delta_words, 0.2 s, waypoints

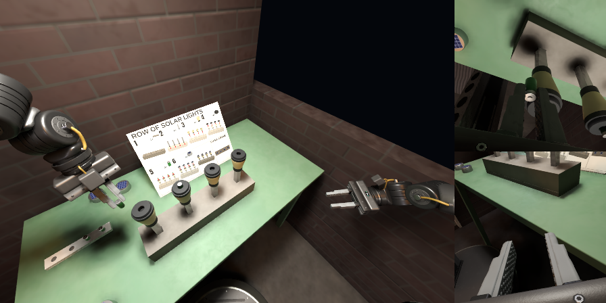R 391 562 302, -95 32 5, 2 -8 100, 35. L -294 397 213, 27 95 -17, 65 -5 76, 13. Base. Camera 661, 0 71 70, 100 0 0

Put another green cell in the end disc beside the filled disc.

R right 0 L right 42 up 18 near 5 cw 9 close 13 B500500500
